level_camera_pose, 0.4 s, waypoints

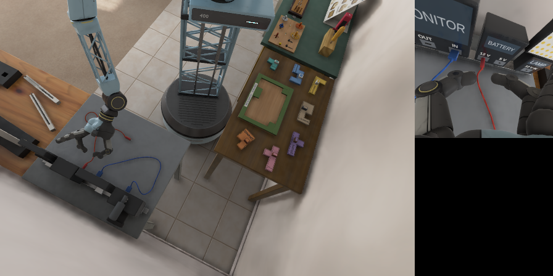R -395 1022 306, -42 57 -71, -91 -24 34, 26, tips 0 -25 158, 30 125 157, 0 24 160, -30 124 157. Base. Camera 1113, 12 92 37, 99 -13 0
R401755327458557429409476534026t500500500i500500500m500500500r500500500 B500500500

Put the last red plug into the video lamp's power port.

R416755347493550414406468490026
